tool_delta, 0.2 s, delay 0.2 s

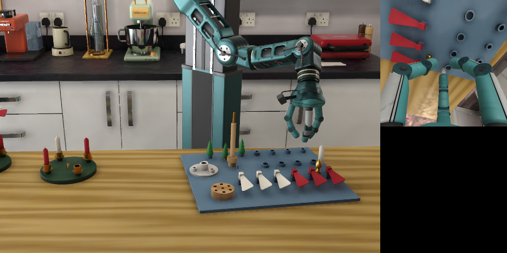R 331 478 1218, 0 100 0, 7 0 100, 25, tips 0 -21 152, 18 10 153, -18 10 152. Base. Camera 600, 0 35 94, 100 -1 0

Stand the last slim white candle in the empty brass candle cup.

R441534519501500485501t500501500i500500499m501500500
